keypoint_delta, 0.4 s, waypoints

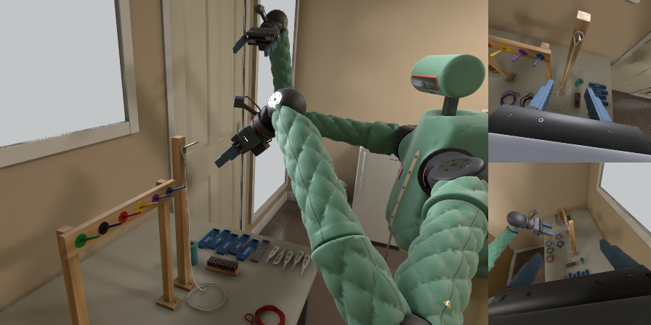R 23 -36 1160, -45 52 -73, -87 -8 49, 110. L -40 240 795, -67 68 30, 41 0 91, 60. Camera 679, 1 30 95, 100 -2 0

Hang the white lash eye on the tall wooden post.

done
